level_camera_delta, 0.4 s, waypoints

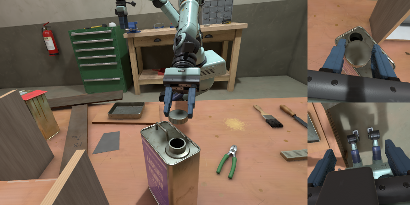R -207 34 1268, 0 100 0, 9 0 100, 94. L 45 213 361, -22 57 -79, -96 0 27, 48. Camera 520, -4 45 89, 100 8 0

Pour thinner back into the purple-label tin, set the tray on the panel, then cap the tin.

R500500500 L503500493499500499490
